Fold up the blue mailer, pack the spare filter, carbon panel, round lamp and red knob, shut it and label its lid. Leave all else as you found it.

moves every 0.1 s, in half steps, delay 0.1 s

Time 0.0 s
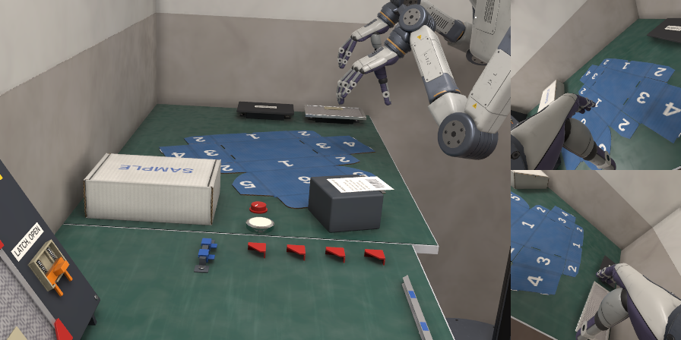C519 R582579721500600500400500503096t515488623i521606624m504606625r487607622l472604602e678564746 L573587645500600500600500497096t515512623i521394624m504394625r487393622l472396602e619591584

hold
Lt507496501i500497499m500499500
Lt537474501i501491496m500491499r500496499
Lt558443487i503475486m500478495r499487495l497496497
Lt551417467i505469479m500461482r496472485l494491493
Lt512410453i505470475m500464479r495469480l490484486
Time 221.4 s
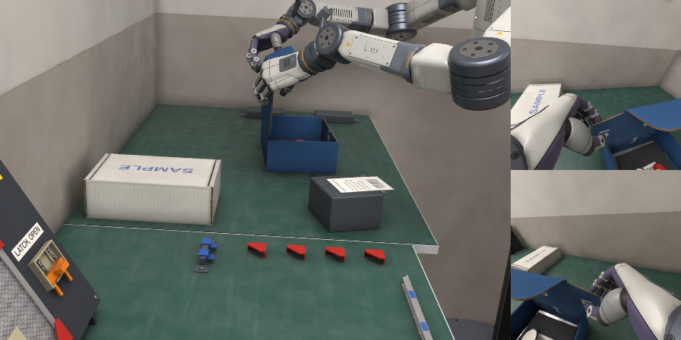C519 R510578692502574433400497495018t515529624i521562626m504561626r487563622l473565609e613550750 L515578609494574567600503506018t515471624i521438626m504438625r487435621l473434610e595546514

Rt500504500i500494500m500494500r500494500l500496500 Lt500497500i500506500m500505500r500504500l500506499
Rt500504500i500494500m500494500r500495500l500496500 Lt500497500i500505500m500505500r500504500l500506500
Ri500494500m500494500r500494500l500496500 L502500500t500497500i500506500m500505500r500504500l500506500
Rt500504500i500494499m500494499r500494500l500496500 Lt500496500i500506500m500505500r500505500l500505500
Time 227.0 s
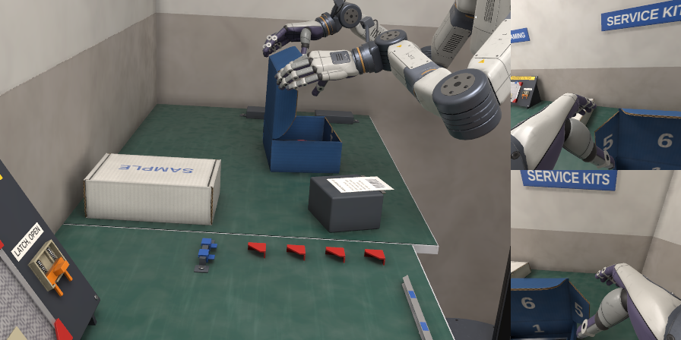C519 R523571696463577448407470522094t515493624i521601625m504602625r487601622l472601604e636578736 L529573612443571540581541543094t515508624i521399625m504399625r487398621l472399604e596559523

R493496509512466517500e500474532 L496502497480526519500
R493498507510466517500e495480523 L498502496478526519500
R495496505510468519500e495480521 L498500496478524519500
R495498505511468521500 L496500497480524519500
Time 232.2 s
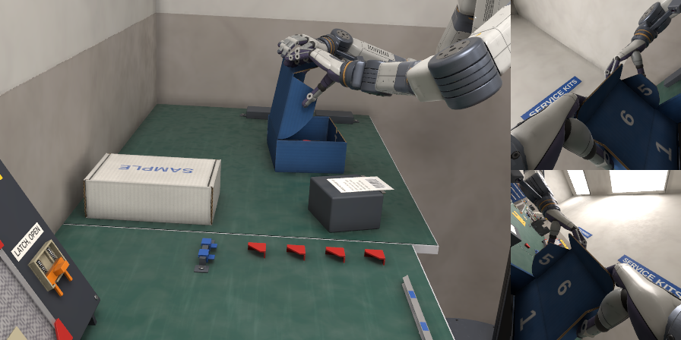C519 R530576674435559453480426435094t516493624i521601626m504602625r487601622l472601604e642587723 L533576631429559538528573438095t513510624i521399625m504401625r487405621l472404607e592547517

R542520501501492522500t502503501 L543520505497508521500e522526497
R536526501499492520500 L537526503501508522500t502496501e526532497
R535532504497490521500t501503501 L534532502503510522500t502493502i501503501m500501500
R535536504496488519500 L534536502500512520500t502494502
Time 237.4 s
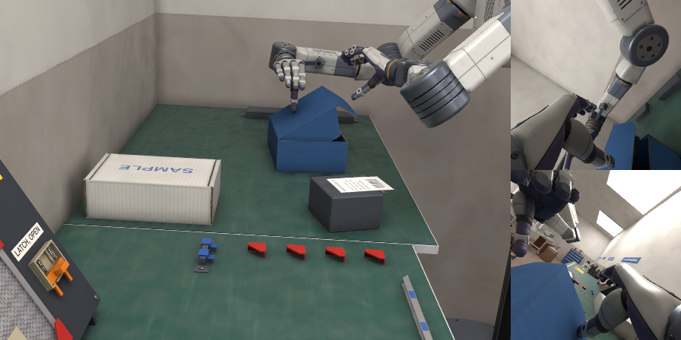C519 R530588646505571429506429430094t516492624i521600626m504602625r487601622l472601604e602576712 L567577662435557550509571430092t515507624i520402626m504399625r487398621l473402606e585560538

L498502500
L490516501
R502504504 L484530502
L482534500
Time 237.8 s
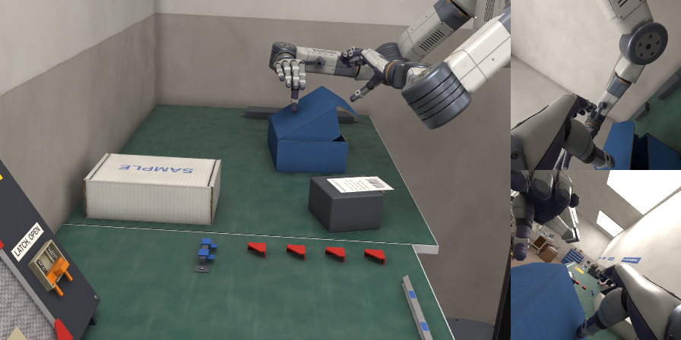C519 R530588646505571429506429430093t516493625i521600626m504602625r487601622l472601604e602576712 L565580662435557550509571430092t515507624i520402626m504399625r487398621l473402606e587561538

L484528498
Rt502494498 L482524498
L478524499
L474522499t500501500
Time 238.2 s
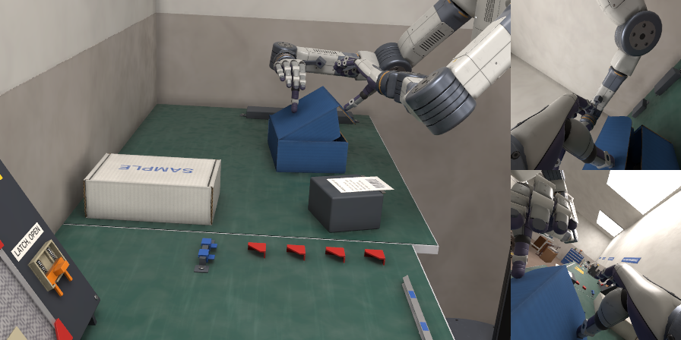C519 R531588646505571429506429430094t515492624i521600626m504602625r487601622l472601604e602576712 L562586662435557550509571430092t515507624i520402626m504399625r487398621l473402606e588563538

L476522499e500500502
R502506502 L478522499t499501500
R504508501 L482520498
Rt502497499 L488512500
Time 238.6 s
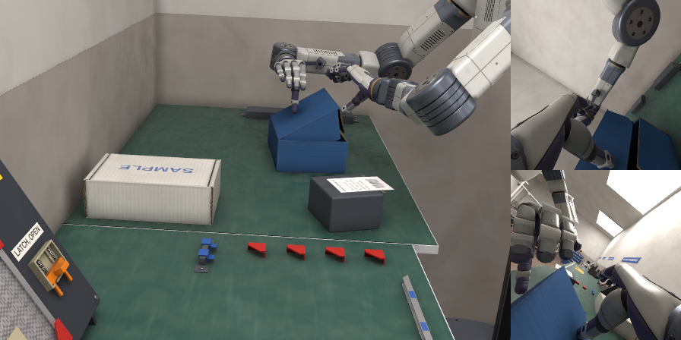C519 R531589646505571429506429430095t515491624i521600626m504602625r487601622l472601604e602576712 L558590661436558550509571430092t517508624i520402626m504399625r487398621l473402606e589564538

Lt497500500
Rt502498500
hold
Lt496501500
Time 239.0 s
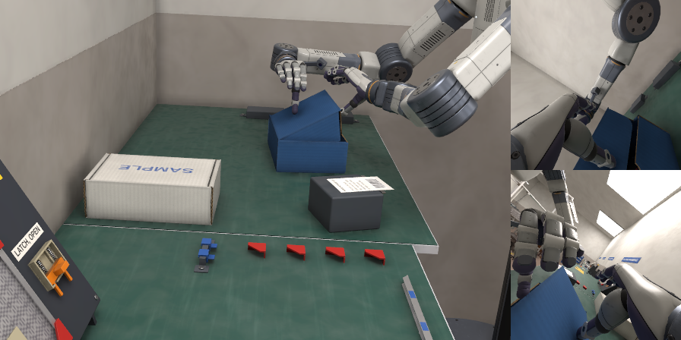C519 R531589646505571429506429430095t515491624i521600626m504602625r487601622l472601604e602576712 L557590661436558550509571430092t517507624i520402626m504399625r487398621l473402606e589564538

R500504500t502498499 L496506500
R504508501t502498499 L496514500t495501499
R506512503 L494520501
R508512501t502498500 L496520500
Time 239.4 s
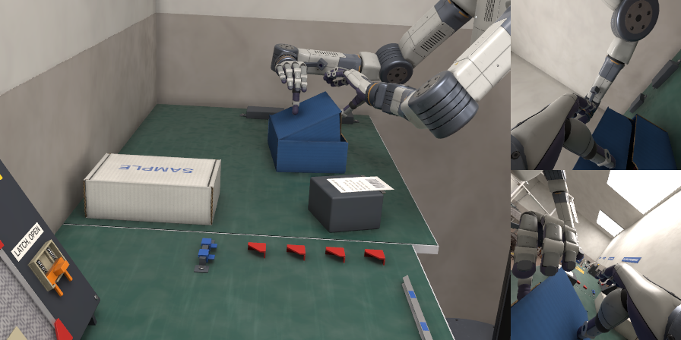C519 R532590647505571429506429430094t514492624i521600626m504602625r487601622l472601604e603576712 L557593661436558550510571430093t516508624i520402626m504399625r487398621l473402605e590565538

R506514499t503498500 L500518502
R506516499 L504516501500500502500t495500500
R508518499t504498499 L510508503
R508518499t505497499 L520498501t495499500e498502502
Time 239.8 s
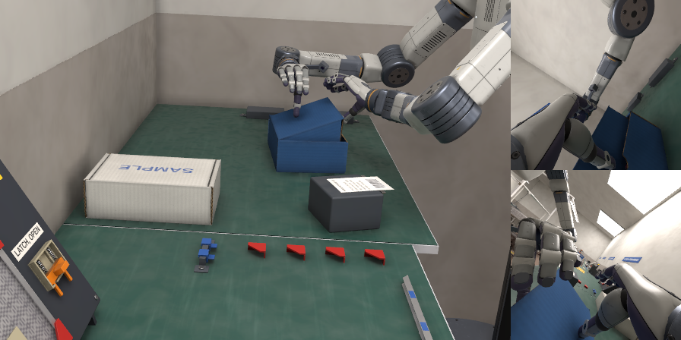C519 R533592647505571430506429429092t513494624i521600626m504602625r487601622l472601604e604577713 L558596662435557550510571430095t515510624i520402626m504399625r487398621l473402605e592568539

R508522499 L532480496t496497500
R508524497t507497499 L542462483
R508524497 L546450466t501499501
R506522499t505498500 L543446444t503501501
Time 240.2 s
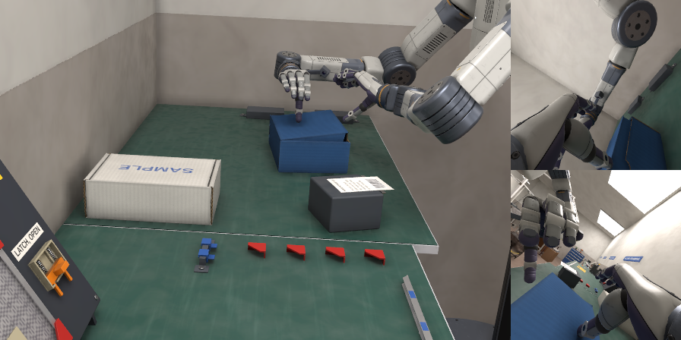C519 R534595647505571430506429429092t517494624i521600626m504602625r487601622l472601604e606579712 L566589658435557550509571430092t512507624i520402626m504399625r487398621l473402605e592566535

R504522500t503499500e502498500 L530456448e510468448
R502520498t503500501 L514478470t502500500e502478471
R500514500t503501501 Le499494494
Rt501501500 L498502502t501500500
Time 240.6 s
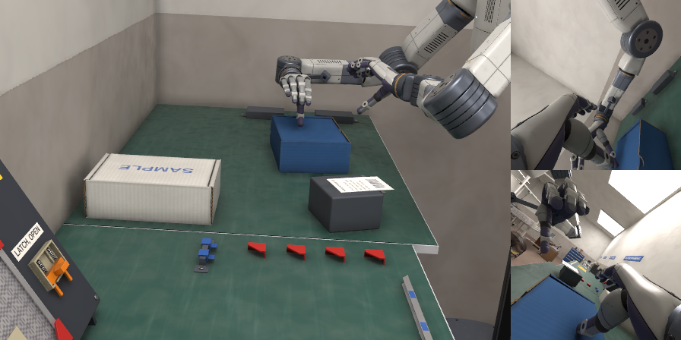C519 R535598647505571430506430429088t518498625i521600626m504602625r487601622l472601604e606579713 L570584651435557550509571430092t514507624i520402626m504399625r487398621l473401605e594561528

R501512496
Rt500497499
hold
Rt499496500
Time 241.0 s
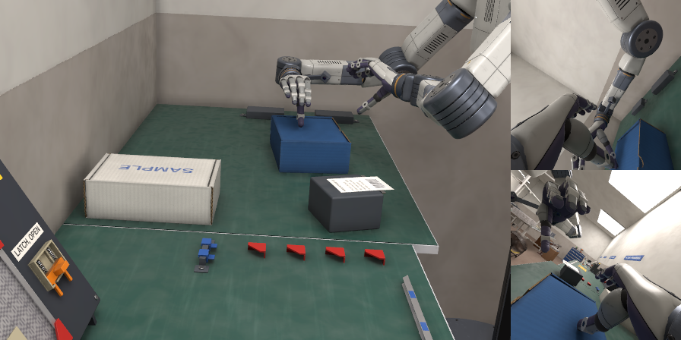C519 R535598647505571430506430429086t518500625i521600626m504602625r487601622l472601604e606579713 L570584651435557550509571430092t515508624i520402626m504399625r487398621l473401605e594561528

Rt499497500
Rt498497500
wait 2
Rt497496499 L496502499
hold
Rt497495499
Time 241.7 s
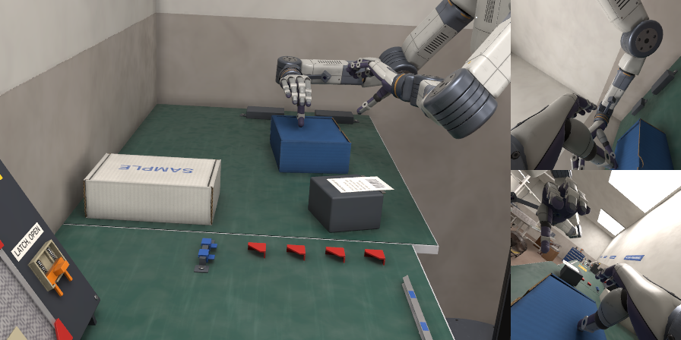C519 R535598647505571430505430429086t517500626i521600626m504602625r487601622l472601604e606579713 L570584651435557550509571430092t515508624i520402626m504399625r487398621l473401605e594561528

hold
Rt496495499
R500508496 L498498498
R498498496e499490494 L498490500e500490500
R498482496t496494498e499474494 L498474500e500474500
R498462496e498460496 L498458500e500460500
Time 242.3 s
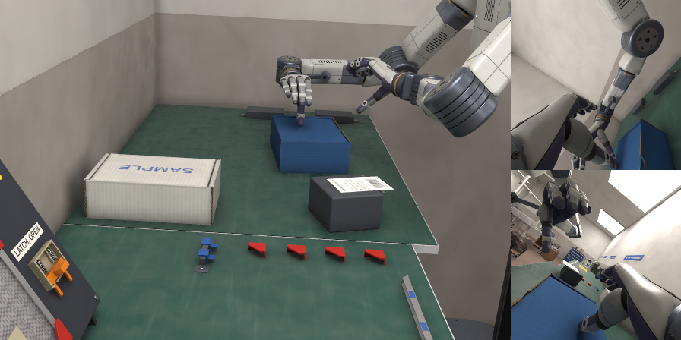C519 R535597647506571430505430429090t514496625i521600626m504602625r487601622l472601604e606576712 L569581651435557550509571430092t515508624i520402626m504399625r487398621l473401605e594559528

R500450500t500497499e498456500 L502450500e498454500
R502448500t501498500e498454500 L502450500e498454500
R500458500e500456498 L500460500e500456500
R500476500e500466496 L498476500e502468502
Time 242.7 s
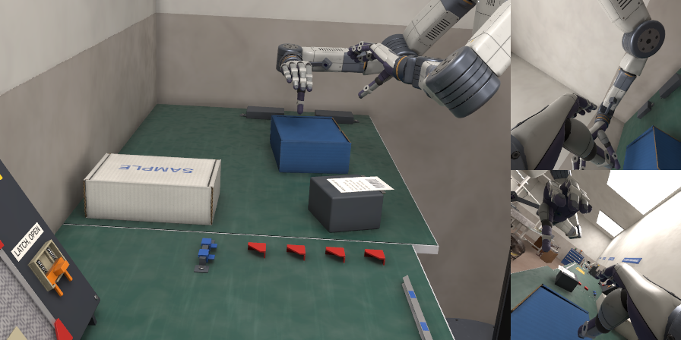C519 R535586647505571429505429430093t514493624i521600626m504602625r487601622l472601604e606567712 L570571651435557550509571430092t515508624i520402626m504399625r487398621l473401605e593549528

R500492500 Le502488502
L500500500
hold
hold
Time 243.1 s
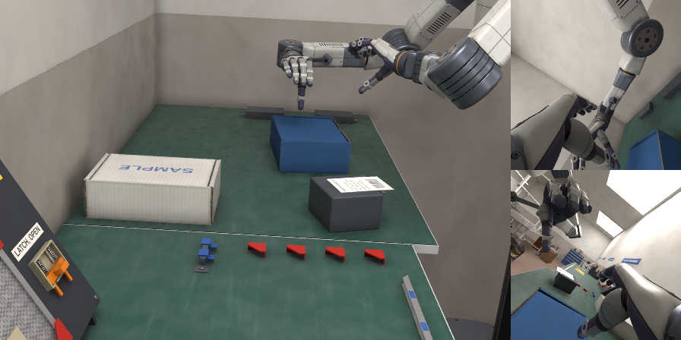C519 R535586647505570429505429430093t514493624i521600626m504602625r487601622l472601604e606565712 L570570651435557550509571430092t515508624i520402626m504399625r487398621l473401605e594548528

hold
Li500497499
Lm500506500r500501500
Lt500502499i498495498m500528494r500521499l500506502
Lt500504499i496493498m501551472r501550483l503535502
Lt500504499i495493497m502548457r502558458l506557482
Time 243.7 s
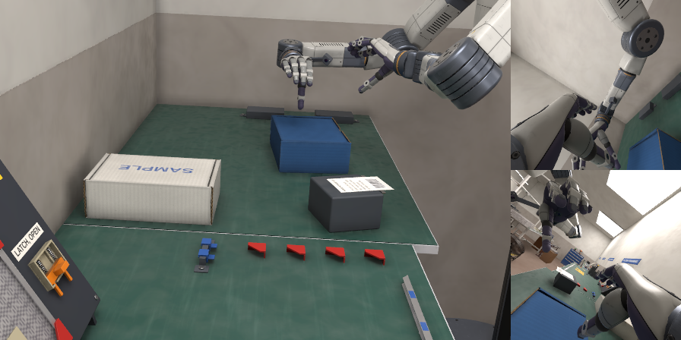C519 R535586647505570429505429430093t514493624i521600626m504602625r487601622l472601604e606565712 L570570651435557550509571430084t515508624i519401626m504417623r487410621l473406607e594548528

Lt500503499m502528460r502538450l506550458
Lr501514465l502524453
Lm500503491
Li500499500m500501495r501500497l500499489
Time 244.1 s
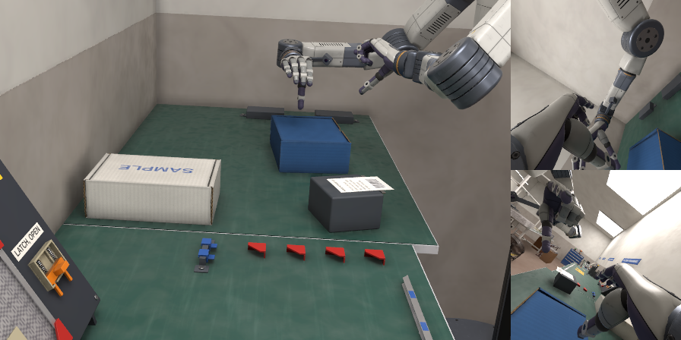C519 R535586647505570429505429430093t514493624i521600626m504602625r487601622l472601604e606565712 L570570651435557550509571430071t515512623i515395624m506456579r489460571l478462566e594548528

Lr501500498l501499497
Lr501500498l501500499
R499502506506500499500 L502504484502494498500t500484502i500517502r500500496
R496506519514500500500 L508514453505480493500t500482502i500512502
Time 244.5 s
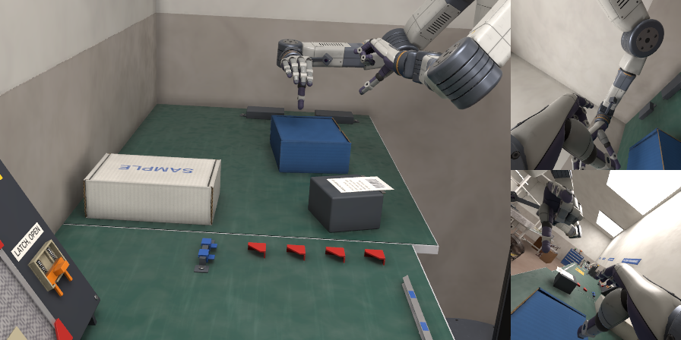C519 R535586647505571429505429430093t514493624i521600626m504602625r487601622l472601604e606565712 L570570651435557550509571431071t515512623i515394624m506457575r490460569l479461560e595548527

R496506529522500501500 L513524426507468489500i500514501
R496506531527500503500 L514526416509464489500t500489500i500511500e563514458
R496506531527500503500 L511526414509464489500t500489500i500511500e560508460
R494508533525500503500 L512526418509464489500t500487500i500511500e558506463
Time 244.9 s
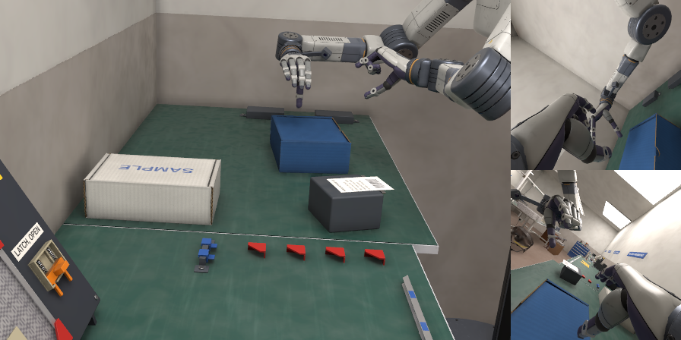C519 R534588653505581442506441419093t514493624i521600626m504602625r487601622l472601604e605562718 L571575636430560538529573438042t515492625i515414626m506457575r490460566l479461560e607551518

R494510533524502501500 L512528416508464487500t500489500i500511500e556504467
R494510533527502503500 L510526416509464489500t500491500i500511500e553500469
R496510533527500503500 L510526416509464489500t500499499i500505499m500500499l500500499e549496472
R496508533526500501500 L512526416509464489500t500500499i500504500e545494474
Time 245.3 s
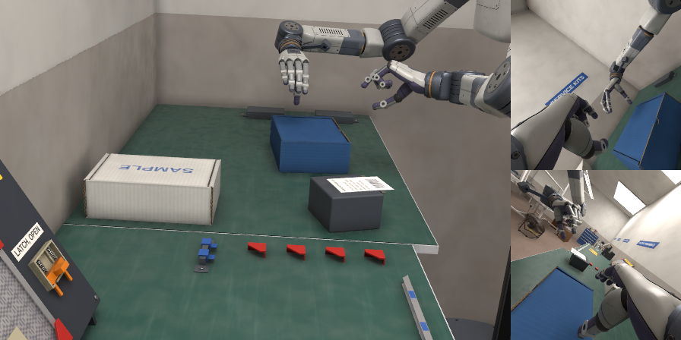C519 R533590660503590457506457410093t514493624i521600626m504602625r487601622l472601604e604559722 L573581618427564524549573453023t515479625i515427626m506457575r490460566l479461560e618551511

R494508531524500501500 L510526416509464489500t500498499i500505499e541492477
R494510531527502503500 L510526416509464489500t501490498i501511498m500500498r500499498l500500498e539490477
R494510531527502503500 L510526416508464487500t500500501i500502500m500499500r500499500l500500501e536488479
R496510531524500501500 L510526418508464487500t500495499i500505499m500499499r500500499l500500499e532488480
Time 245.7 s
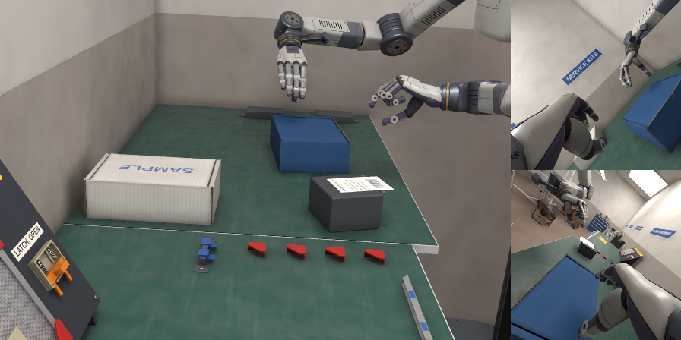C519 R532592668502597475506475403093t514493624i521600626m504602625r487601622l472601604e603555726 L576586600428569510565571473015t515475623i516434624m506457573r490460565l479461558e626548506

R494510531524500501500 L510526416508462487500t500503501i499494501m500500502r500500501l500500501e528486482
R494512531526500501500 L510526416507464489500r500500501e524484483
R494510533527500503500 L507526414507464489500
R496510531527502503500 L507526414508464487500
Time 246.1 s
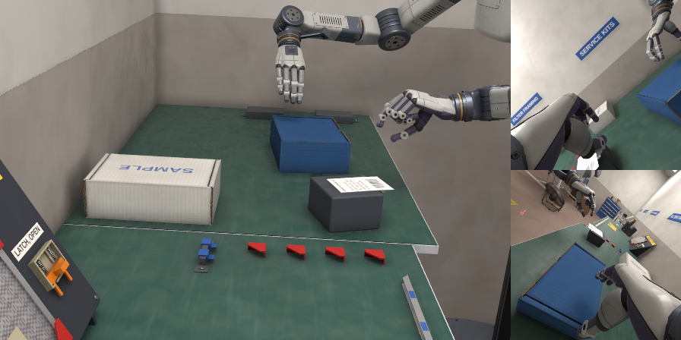C519 R531595675501600493506493400093t514493624i521600626m504602625r487601622l472601604e601552728 L578592581434575497575566495018t515476624i515430625m506457574r490460566l478461559e632545502

R496510531525502503500 L510524416508464487500
R496510531524500501500 L510524416509464489500
R495508527520500501500 L507520431507470491500
R498504512512500500500 L503512463503484496500
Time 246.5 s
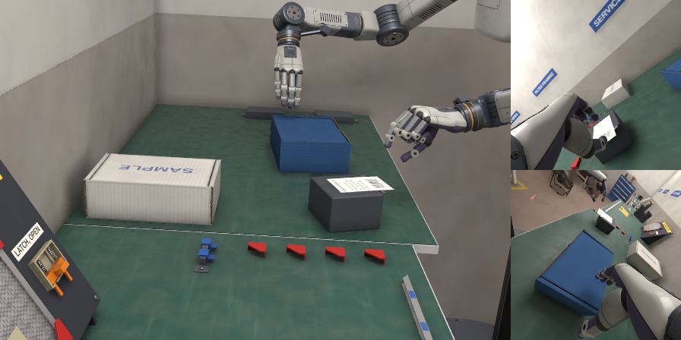C519 R530597682500599511505511401093t514493624i521600626m504602625r487601622l472601604e600549730 L580597564443581486579559519019t515477624i515429625m506457575r490460566l478461559e636540498

R499502504 L501504490500494498500
hold
hold
hold
